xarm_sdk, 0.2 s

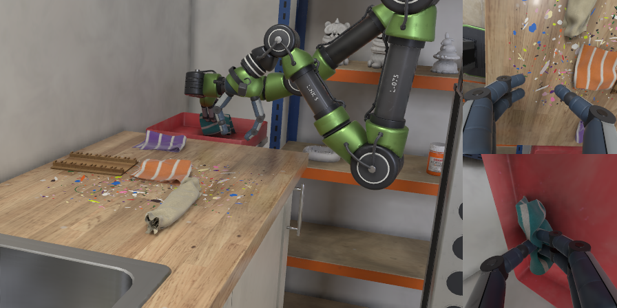R 699 -404 939, 0 -58 -82, 0 82 -58, 0, tips 0 -11 145, 12 3 146, -12 3 146. L 438 191 1042, 10 0 -99, 99 14 10, 42, tips 0 30 145, 12 -29 147, -12 -29 147. Base. Camera 93 1395 1330, 27 -92 -27, -95 -30 5
right.set_servo_cartesian([698.8, -404.1, 938.8, -144.7, 0.0, -179.9])
right.set_gripper_position(0)
right.move_thumb(0.0, -10.6, 144.7)
right.move_index(11.5, 3.3, 145.8)
right.move_middle(-11.5, 3.5, 146.2)
left.set_servo_cartesian([437.8, 191.2, 1042.1, 174.2, 0.6, 98.0])
left.set_gripper_position(281)
left.move_thumb(0.0, 29.8, 145.3)
left.move_index(11.5, -29.0, 146.7)
left.move_middle(-11.5, -29.0, 146.8)
base.move(0.0, 0.0, 0.0)

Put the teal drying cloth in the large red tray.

right.set_servo_cartesian([699.2, -387.0, 922.2, -144.8, 0.0, -179.9])
right.move_thumb(0.0, -6.3, 143.0)
right.move_index(11.5, -0.5, 144.1)
right.move_middle(-11.5, 0.5, 145.1)
left.set_servo_cartesian([437.8, 190.9, 1042.1, 174.2, 0.6, 98.0])
left.set_gripper_position(282)
left.move_index(11.5, -29.1, 146.7)
left.move_middle(-11.5, -29.2, 146.8)
base.move(0.0, 0.2, 0.0)
